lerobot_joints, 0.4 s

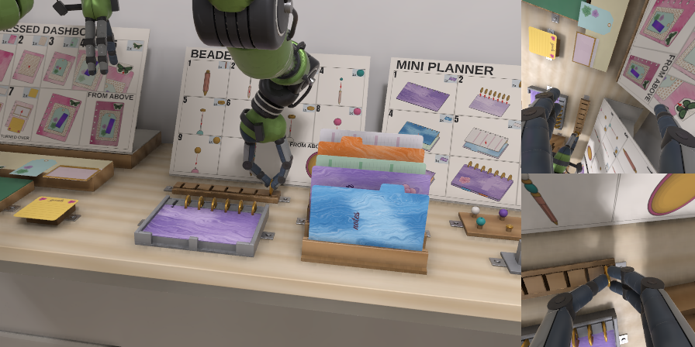R joints -3 27 48 32 -76 76, 625 -154 43, 11 -14 -98, 12 -98 16, 0, tips 0 -7 144, 12 7 146, -12 8 146. L joints -1 19 95 -10 -76 -157, 636 217 247, 0 -9 -100, 93 36 -3, 126, tips 0 75 145, 12 -74 147, -12 -74 147. Torso joints 772. Base. Camera -339 -434 434, 89 28 -35, 31 -95 3
{"right_j1.pos": -3.2, "right_j2.pos": 27.1, "right_j3.pos": 48.4, "right_j4.pos": 32.5, "right_j5.pos": -75.6, "right_j6.pos": 75.6, "right_grip.pos": 0, "right_thumb_x.pos": 0.0, "right_thumb_y.pos": -7.4, "right_thumb_z.pos": 143.8, "right_index_x.pos": 11.5, "right_index_y.pos": 7.3, "right_index_z.pos": 146.3, "right_middle_x.pos": -11.5, "right_middle_y.pos": 7.9, "right_middle_z.pos": 145.9, "left_j1.pos": -1.1, "left_j2.pos": 18.9, "left_j3.pos": 94.7, "left_j4.pos": -10.3, "left_j5.pos": -76.4, "left_j6.pos": -157.0, "left_grip.pos": 100, "left_thumb_x.pos": 0.0, "left_thumb_y.pos": 75.2, "left_thumb_z.pos": 145.4, "left_index_x.pos": 11.5, "left_index_y.pos": -74.1, "left_index_z.pos": 146.5, "left_middle_x.pos": -11.5, "left_middle_y.pos": -74.1, "left_middle_z.pos": 146.5, "t1.pos": 771.5, "forward.pos": 0.0, "left.pos": 0.0, "turn_left.pos": 0.0}

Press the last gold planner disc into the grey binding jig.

{"right_j1.pos": -8.7, "right_j2.pos": 18.5, "right_j3.pos": 67.3, "right_j4.pos": 31.3, "right_j5.pos": -81.5, "right_j6.pos": 85.9, "right_grip.pos": 0, "right_thumb_x.pos": 0.0, "right_thumb_y.pos": 18.3, "right_thumb_z.pos": 127.1, "right_index_x.pos": 11.5, "right_index_y.pos": -15.3, "right_index_z.pos": 133.9, "right_middle_x.pos": -11.5, "right_middle_y.pos": -14.5, "right_middle_z.pos": 133.6, "left_j1.pos": -1.1, "left_j2.pos": 18.9, "left_j3.pos": 94.7, "left_j4.pos": -10.3, "left_j5.pos": -76.4, "left_j6.pos": -157.1, "left_grip.pos": 100, "left_thumb_x.pos": 0.0, "left_thumb_y.pos": 75.2, "left_thumb_z.pos": 145.4, "left_index_x.pos": 11.5, "left_index_y.pos": -74.1, "left_index_z.pos": 146.5, "left_middle_x.pos": -11.5, "left_middle_y.pos": -74.1, "left_middle_z.pos": 146.5, "t1.pos": 771.5, "forward.pos": -0.1, "left.pos": 0.0, "turn_left.pos": 0.0}
